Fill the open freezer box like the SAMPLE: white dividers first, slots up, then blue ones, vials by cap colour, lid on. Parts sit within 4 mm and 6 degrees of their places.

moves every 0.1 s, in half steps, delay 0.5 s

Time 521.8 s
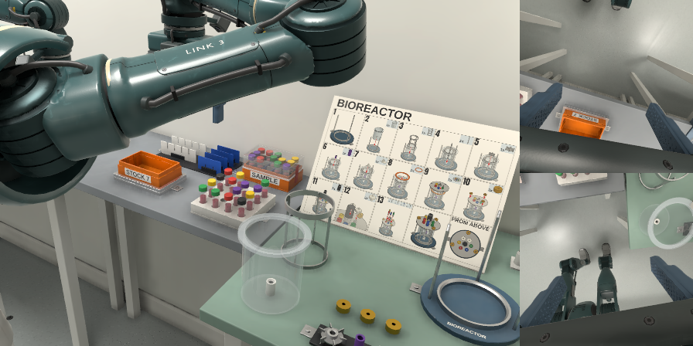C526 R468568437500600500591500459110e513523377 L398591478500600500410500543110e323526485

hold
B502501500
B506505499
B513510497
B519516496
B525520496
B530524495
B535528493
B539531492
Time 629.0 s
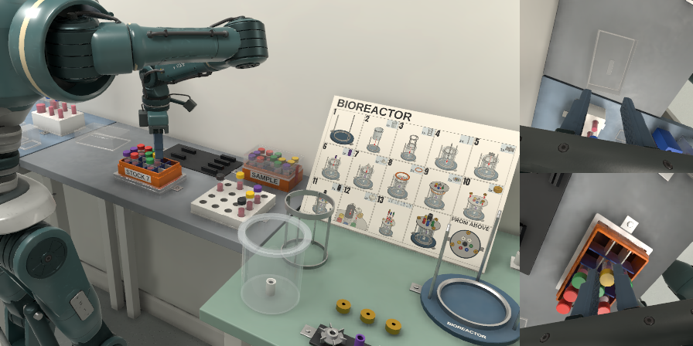C526 R436630526499600501526501403019e491546481 L378601592500600500464500407040e305530579

R500492500
R506484498
R524478489
R549476475
R577482458e531480414
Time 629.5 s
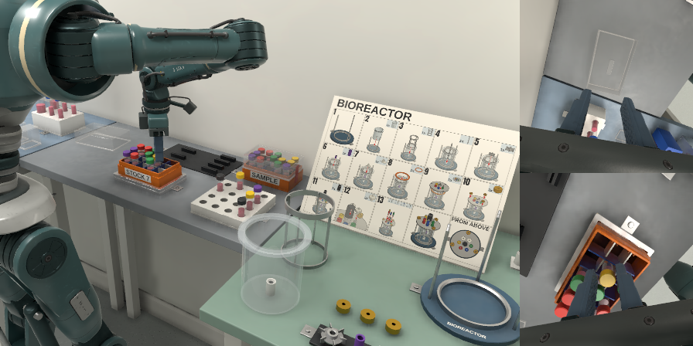C526 R436631526499600501526501403025e490546481 L378601592500600500464500407040e305530579

R602492449e529486393
R611498444e523490382
R612500442e513498381 Le498502501
R613500443499500498500
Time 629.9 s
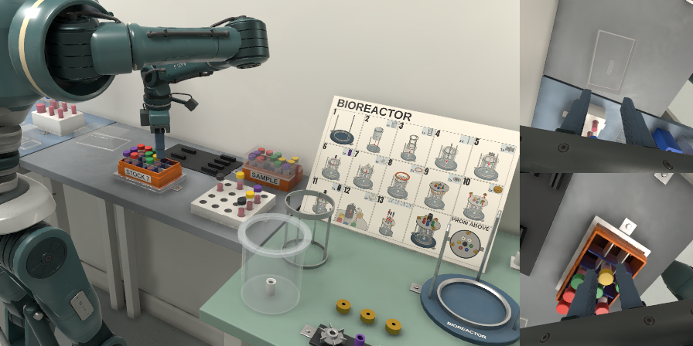C526 R440627525499600501526501403025e493544475 L378601592500600500464500407040e305530579

R613502443
R613502443
R611504444
R600506449499500498500
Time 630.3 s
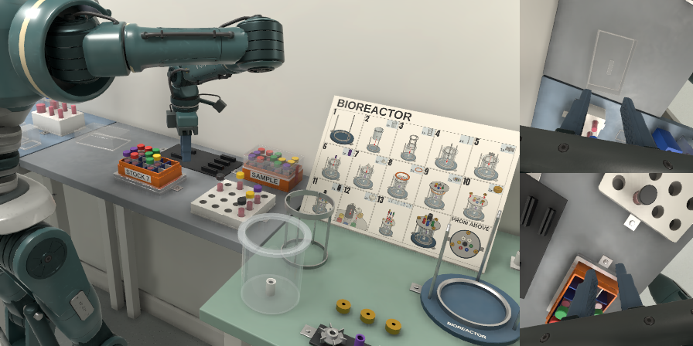C526 R462625513499600501526501403025e498541449 L378601592500600500464500407040e305530579

R584506458
R557504473
R529504485
R511502495
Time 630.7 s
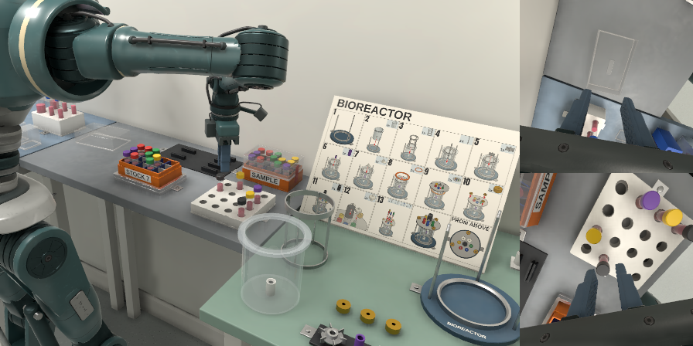C526 R490626499499600500526501403025e496544428 L378601592500600500464500407040e305530579

hold
hold
R499512498
R501526496
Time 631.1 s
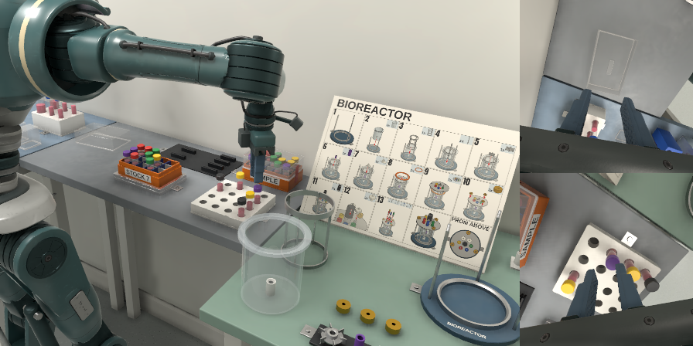C526 R502626492500600500526500403025e494545422 L378601592500600500464500407040e305530579

R501530498
R500526500500500500490
R500514500
hold
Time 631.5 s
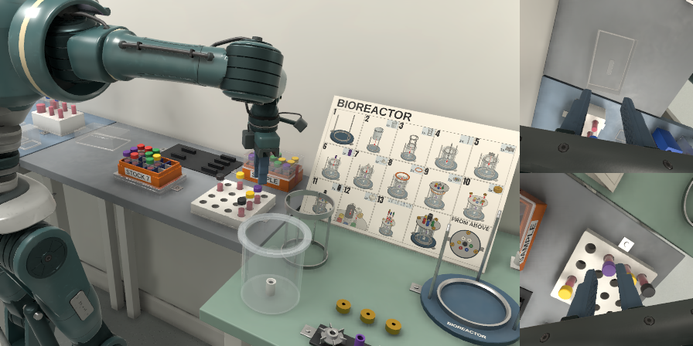C526 R503628492500600500526500403025e494545422 L378601592500600500464500407040e305530579

hold
R500498500
R500486500
R501468502
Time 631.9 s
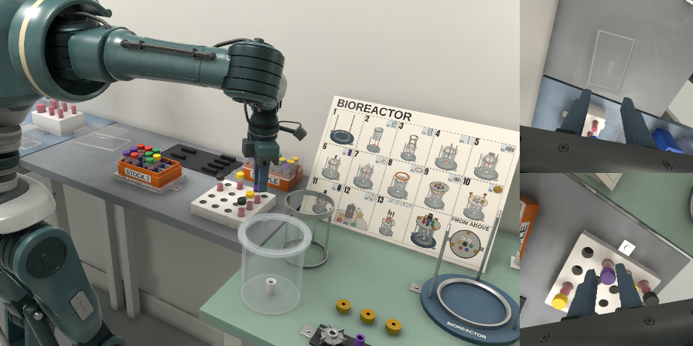C526 R503633491500600500526500403020e495546423 L378601592500600500464500407040e305530579

R500442500
R496424501
R477430507
R453448518
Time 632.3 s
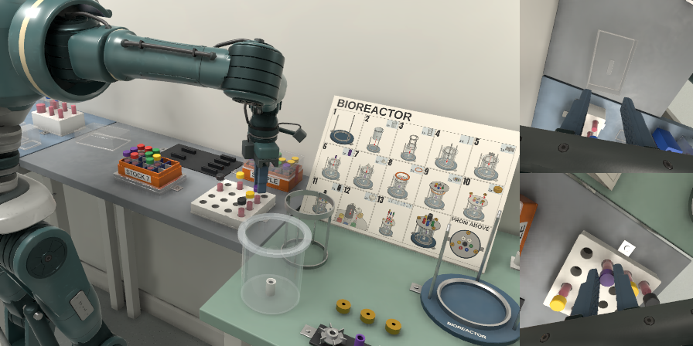C526 R503631491500600500526500403019e495546423 L378601592500600500464500407040e305530579

R422472532e510484528 Le500502500
R396490542
R384498545
R380500546
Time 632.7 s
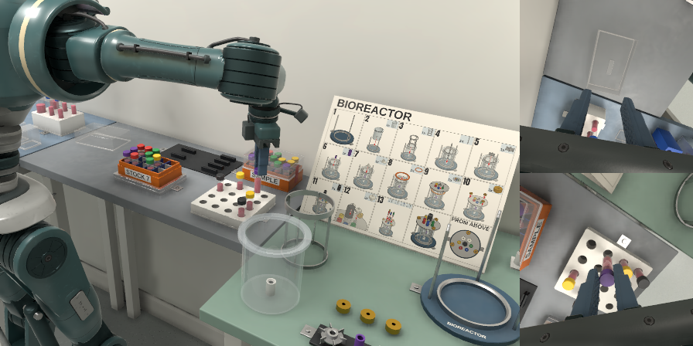C526 R501618492500600500526500403019e493544419 L378601592500600500464500407040e305530579

R382500546
R382500546e505480615
R382502546e497478624
R388500544500500500500
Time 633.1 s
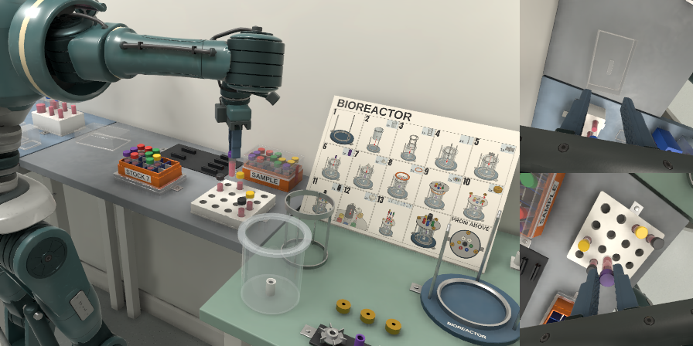C526 R478614502500600500526500403019e496541429 L378601592500600500464500407040e305530579

R408500536
R433502526
R461510516
R486518508
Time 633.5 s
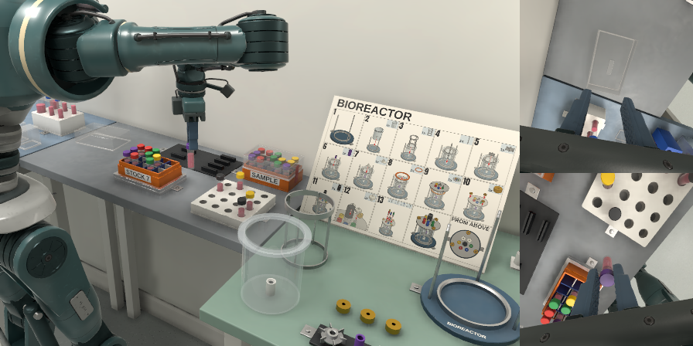C526 R455614511501600500526500403019e498537453 L378601592500600500464500407040e305530579

R497520503
R500516500
R500508500
hold
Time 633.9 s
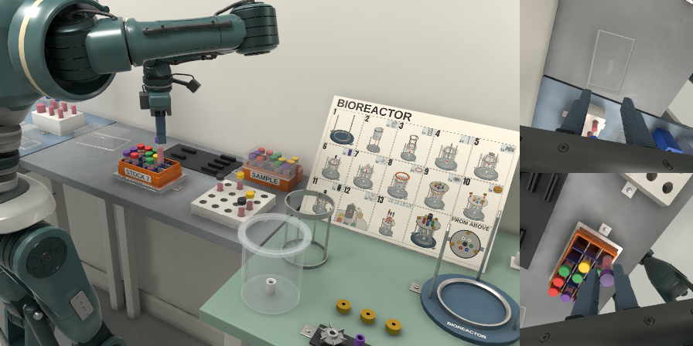C526 R439615517501600500526500403019e494537471 L378601592500600500464500407040e305530579

hold
R502508499
R502518499501500502500
R500532500
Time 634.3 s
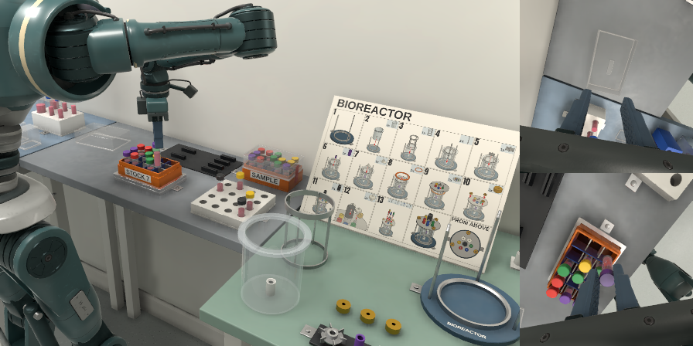C526 R439618517500600500526500403019e494539472 L378601592500600500464500407040e305530579

R500544500
R500546500
R500536500e497514509
R501524502e497504509
R500512500500500500510e500502506
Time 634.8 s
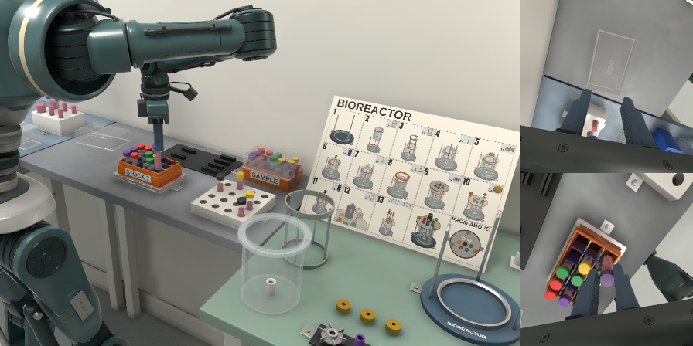C526 R439621517500600500526500403019e494541472 L378601592500600500464500407040e305530579

R500504500500500500506e501504498
R500500500e500502500
hold
hold
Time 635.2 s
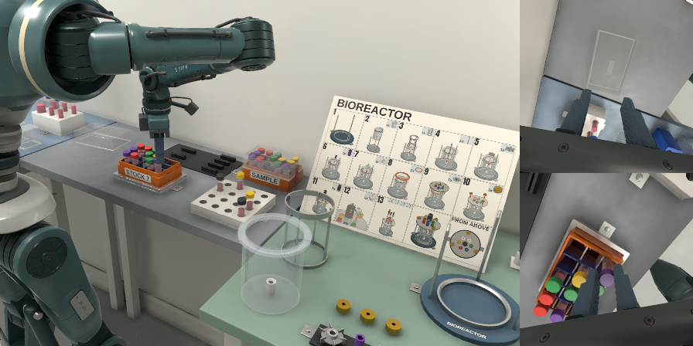C526 R439630517500600500526500403019e494545474 L378601592500600500464500407040e305531579

R500494500
R505486496
R525478486
R548474473
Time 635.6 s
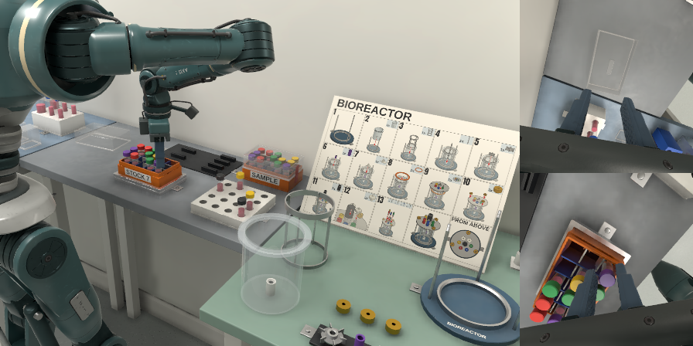C526 R439631517500600500526500403025e494545474 L378601592500600500464500407040e305530579

R577482456
R598494444
R609500438
R611500440
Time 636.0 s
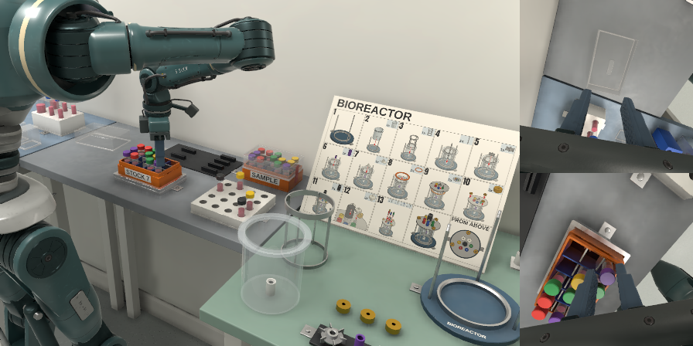C526 R440629517500600500526500403025e495543471 L378601592500600500464500407040e305530579

R611500440
R609502440
R608504441
R602504444
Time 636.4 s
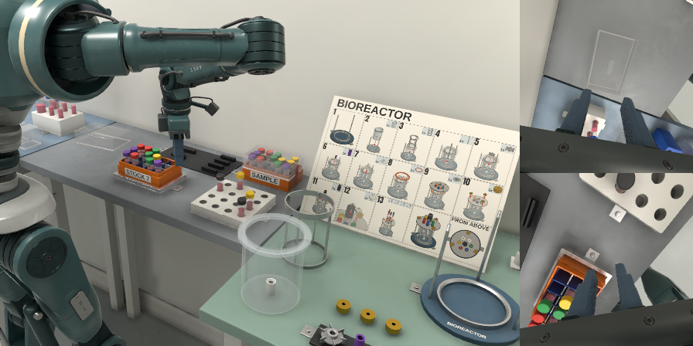C526 R458625506499600500526500403025e499542445 L378601592500600500464500407040e305530579

R582506455
R557506468
R531504485
R511500495
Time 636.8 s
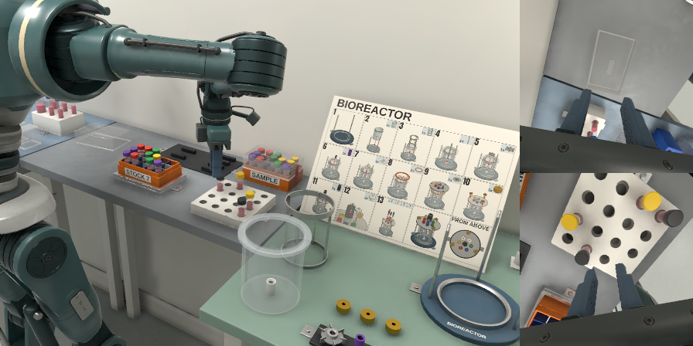C526 R482626493499600500526500403025e494545421 L378601592500600500464500407040e305530579

R502500499
hold
hold
R500514500
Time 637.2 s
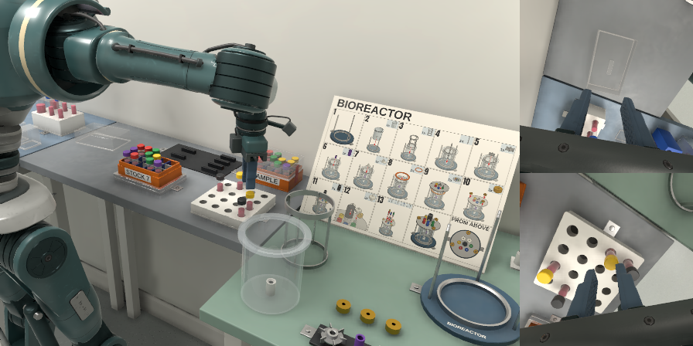C526 R498627484499600500526500403025e491546413 L378601592500600500464500407040e305530579

R500526500
R500530500
R500524500500500500490
R500514500
hold
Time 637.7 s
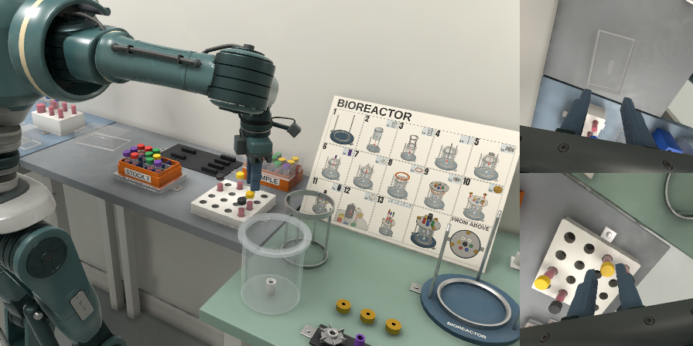C526 R499627484500600500526500403025e491546413 L378601592500600500464500407040e305530579

R500504500
R500502500
R500490500
R500470500
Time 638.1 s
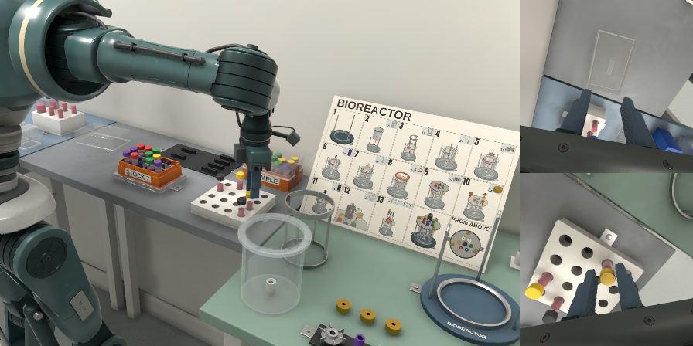C526 R499632484499600500526500403020e492546415 L378601592500600500464500407040e305530579

R500442500
R496424501
R479428513499500498500
R458448527
R431472548
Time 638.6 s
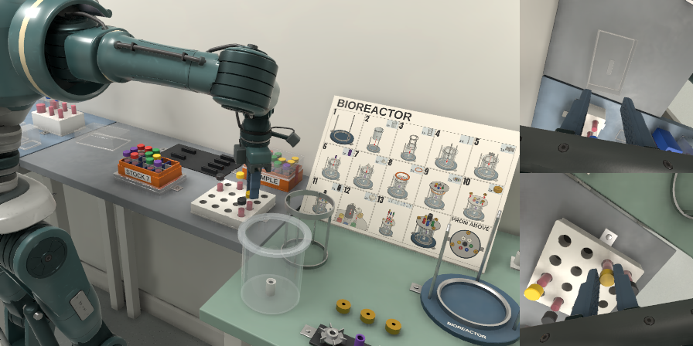C526 R499631484499600500526500403019e491546414 L378601592500600500464500407040e305531579

R410490562
R398498570e530478593
R395500573e529474610
R396500573e520474623
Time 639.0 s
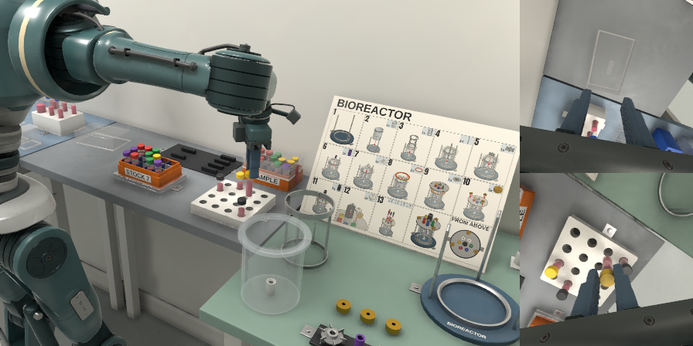C526 R496616486500600500526500403019e491545412 L378601592500600500464500407040e305530579

R396500571
R398500570
R401500567
R420502555
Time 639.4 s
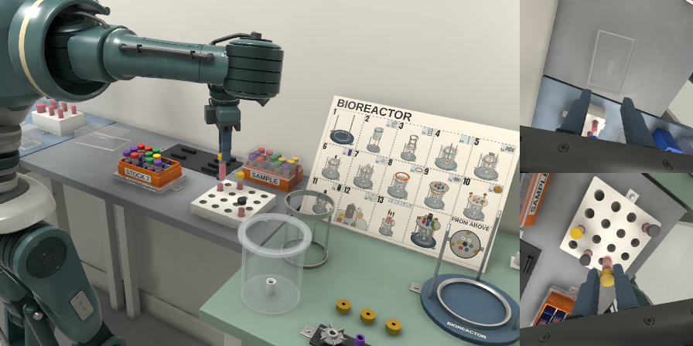C526 R476614500501600499526499403019e497541432 L378601592500600500464500407040e305530579

R441504541
R468510524
R488516510e495500518
R499518502
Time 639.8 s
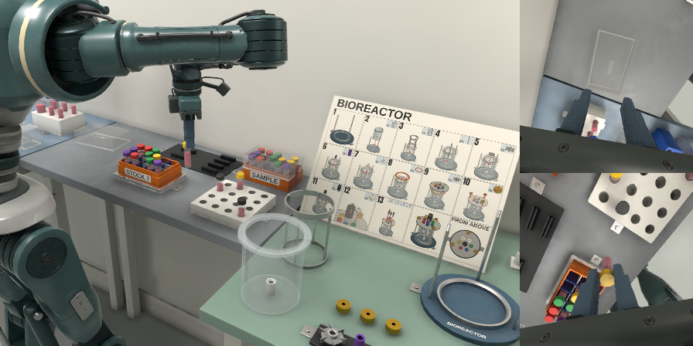C526 R453614515501600499526499403019e497538461 L378601592500600500464500407040e305531579

R500514500
R500510500
hold
hold
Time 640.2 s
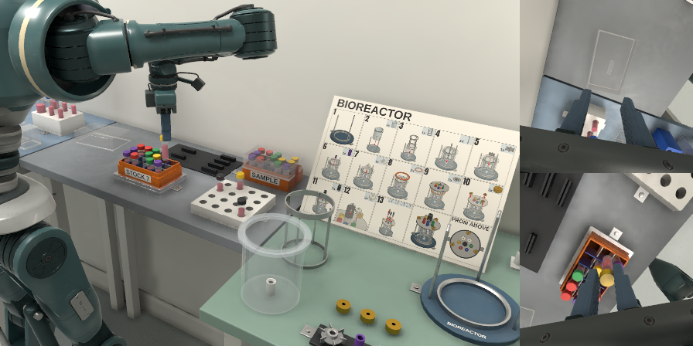C526 R442616523501600500526500403019e494539472 L378601592500600500464500407040e305530579

hold
R502506499501500502500
R502516499
R501532498
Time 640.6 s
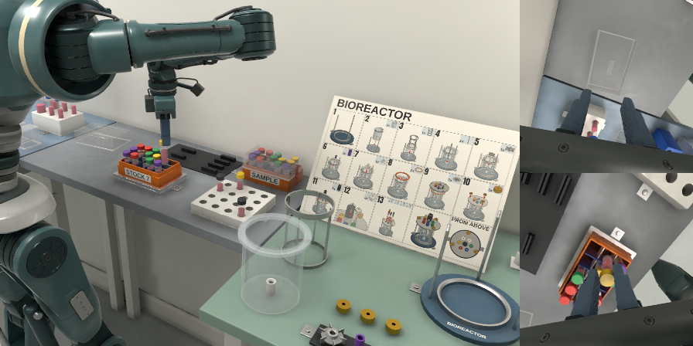C526 R442618523500600500526500403019e494540473 L378601592500600500464500407040e305530579

R499544498
R501544502
R501538502
R500524500
R500510500501500502510
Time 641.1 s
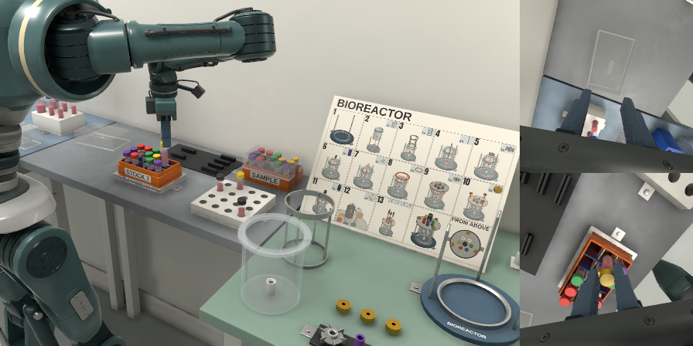C526 R442621523500600500526500403019e494542473 L378601592500600500464500407040e305530579

R500504500500500500506
R500500500
R500494500
R506486498
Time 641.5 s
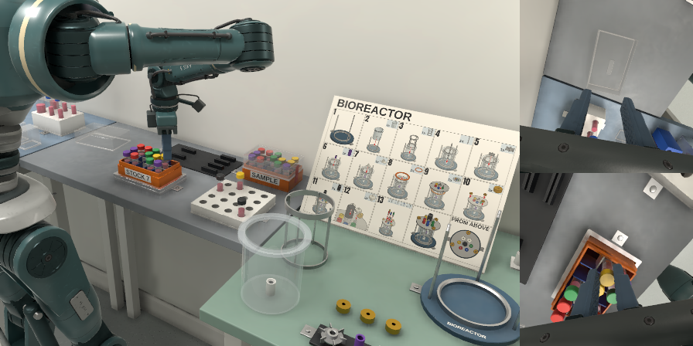C526 R443630523500600500526500403019e493546474 L378601592500600500464500407040e305530579

R528478490
R553474482
R586482474
R610494469
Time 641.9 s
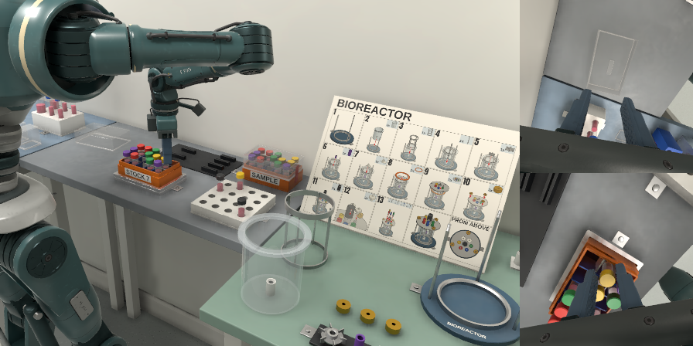C526 R442630523500600500526500403025e493546474 L378601592500600500464500407040e305530579

R619500466e512490407
R621502464
R615504466
R605506469
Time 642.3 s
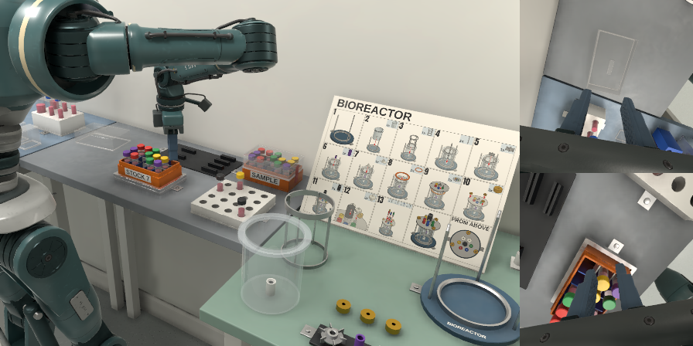C526 R454626519500600500526500403025e497544463 L378601592500600500464500407040e305530579

R577506477
R548504486
R524502495
hold
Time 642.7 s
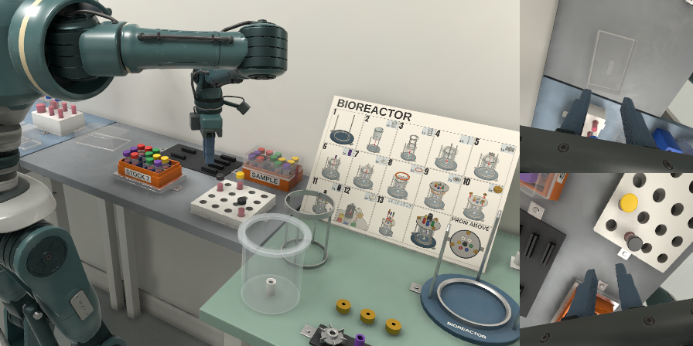C526 R477626513499600500526500403025e498543443 L378601592500600500464500407040e305530579

hold
hold
hold
R499512502
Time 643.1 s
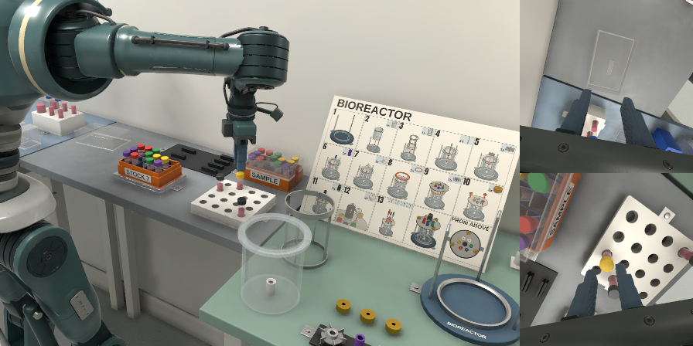C526 R492627508499600500526500403025e498544438 L378601592500600500464500407040e305530579

R499526504
R501530502
R500524500500500500490
R500514500
hold
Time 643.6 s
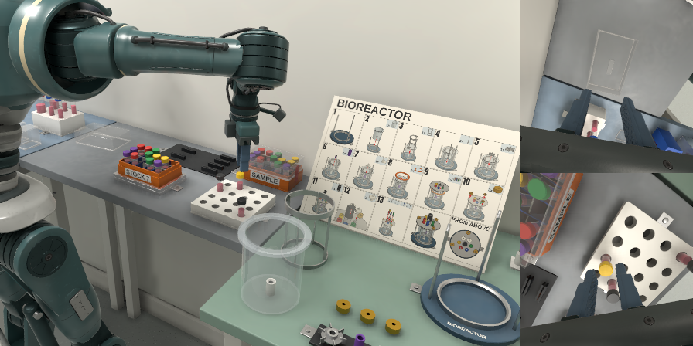C526 R492627508500600500526500403025e498544438 L378601592500600500464500407040e305530579

hold
R500502500
R500488500
R500470500
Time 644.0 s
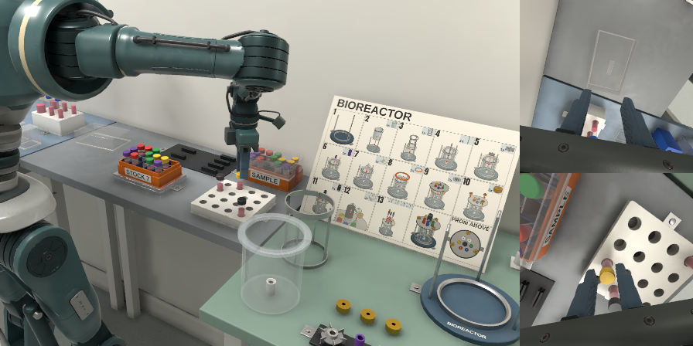C526 R492632508500600500526500403020e498545440 L378601592500600500464500407040e305530579

R500442500
R496424501
R477430507e498478494
R455448518e501478516
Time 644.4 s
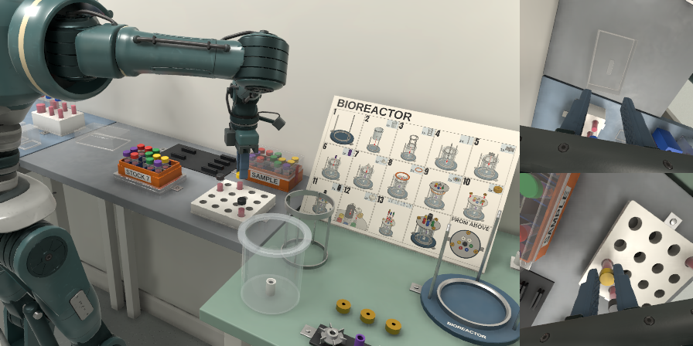C526 R492632508500600500526500403019e498545440 L378601592500600500464500407040e305530579

R424470533e503482545
R399490545e503486572
R385498549
R383500549
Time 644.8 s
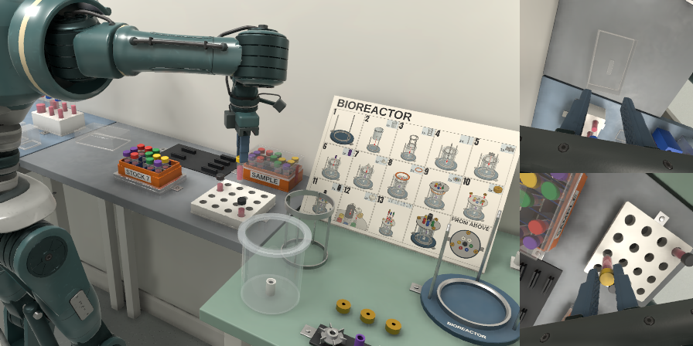C526 R490618509500600500526500403019e498541437 L378601592500600500464500407040e305530579

R387500548
R398502543
R426504531e478494573
R452508521500500500500e485496548
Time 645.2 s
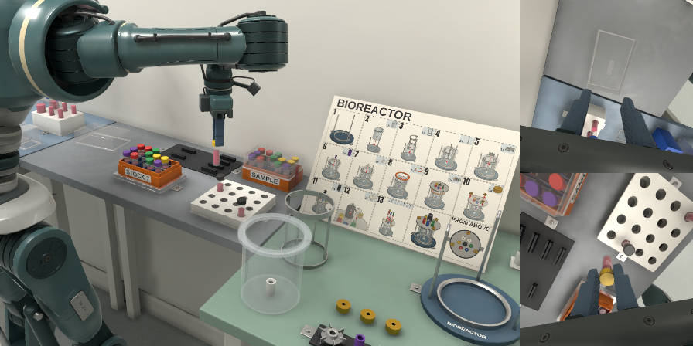C526 R470614518500600500526500403019e498538451 L378601592500600500464500407040e305531579

R478514511
R492520502
R500518500
R500512500
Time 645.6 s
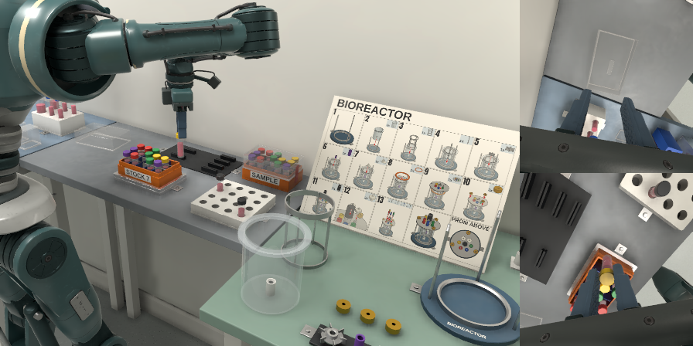C526 R448614527500600500526500403019e494537471 L378601592500600500464500407040e305531579

hold
hold
hold
R502506501 L500500500500500500494
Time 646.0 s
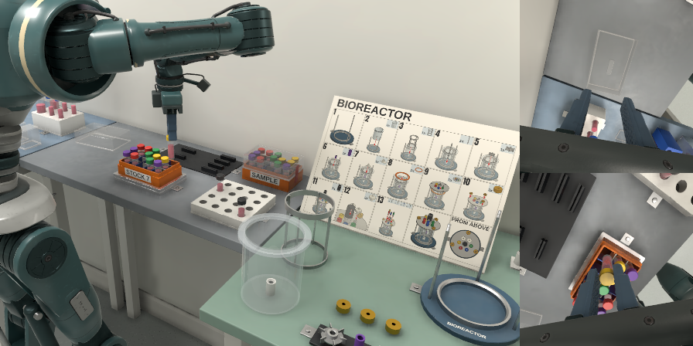C526 R445618529500600500526500403019e493539475 L378601592500600500464500407040e305531579

R502516501501500502500
R502532501
R502544501
R500546500
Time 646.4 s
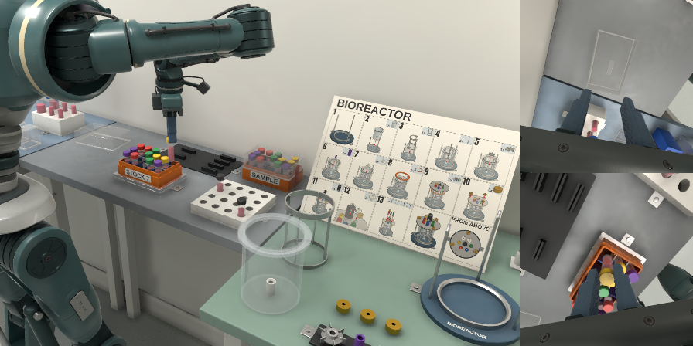C526 R445618529500600500526500403019e493539475 L378601592500600500464500407038e305531579

R500538500
R500524500
R500512500500500500510
R500504500500500500506
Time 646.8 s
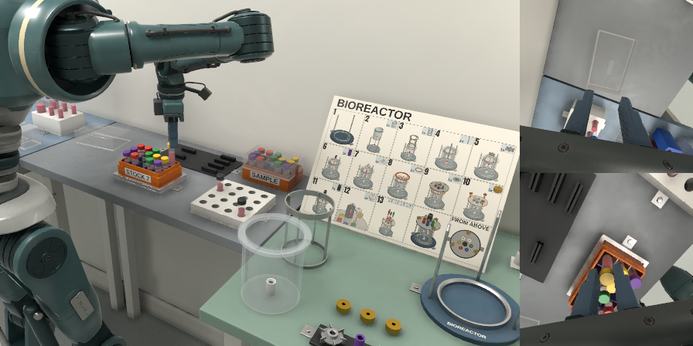C526 R446625529499600500526500403019e493543476 L378601592500600500464500407034e305531579

R500500500
R503484497
R512466490
R535444471 L500506500
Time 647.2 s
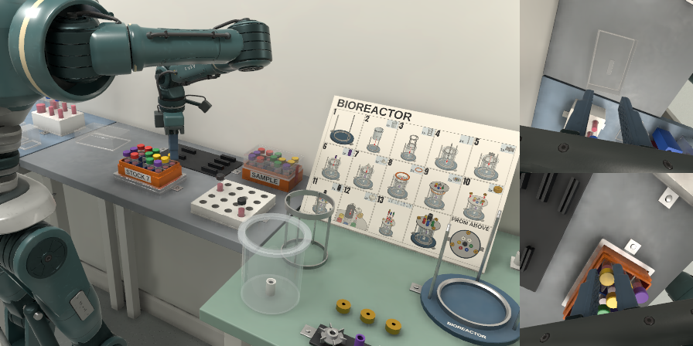C526 R446630529499600500526500403025e493546477 L378601592500600500464500407034e305531579

R560432451e527458408 L501516498
R579442435 L503538497
R587464426 L505564496
R590486425 L503590497
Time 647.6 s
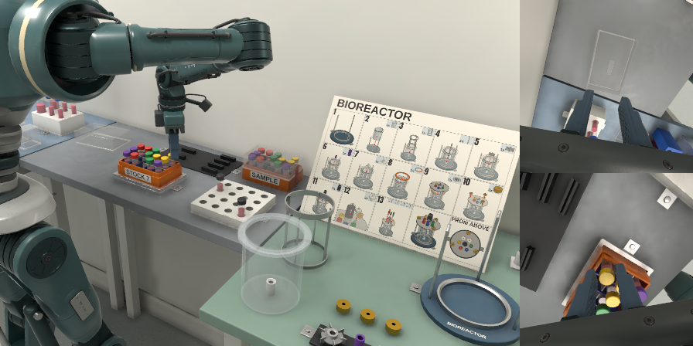C526 R447627528499600500526500403025e493544474 L378601592500600500464500407034e305531579

R588496430 L504600499
R575500438 L502590499
R560502451 L502568499
R537502470 L500540500
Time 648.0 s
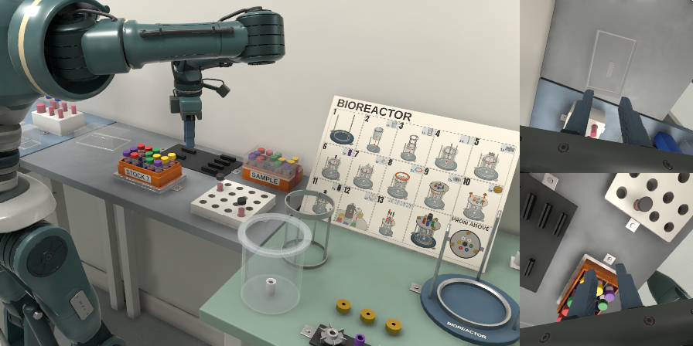C526 R463615515499600500526500403025e498539451 L379609592500600500464500407034e307534580

R517500487 L500518500
L499506502
hold
L500500500
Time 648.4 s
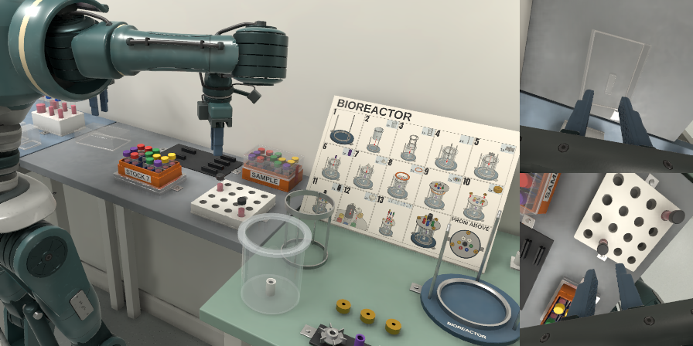C526 R479615501499600500526500403025e496542429 L379628591500600500463500407034e310543581

hold
L501500498501500502488
L501502496
L502504493500502500500
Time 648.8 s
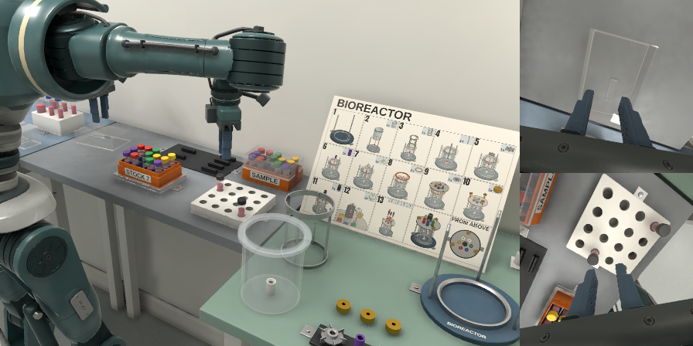C526 R482615499499600500526500403025e496542427 L379631591500600500463500407034e311544581

L503514491
L503524491500502500500e509504503
L503528495
L502524499
L500516500
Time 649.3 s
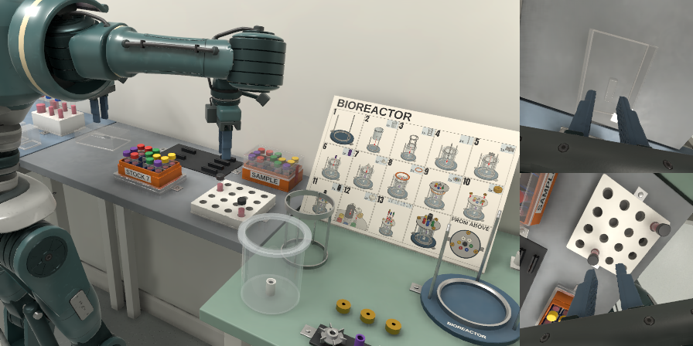C526 R482615499499600500526500403025e496542427 L379631591500600500463500407021e311544581

hold
L500502500
L500500500500500500478
L500500500
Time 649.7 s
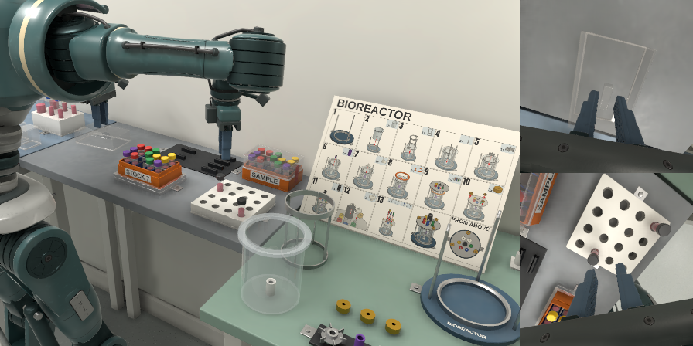C526 R481615499499600499526500403025e496542427 L380636589500600500462500407022e314546582

hold
hold
hold
hold
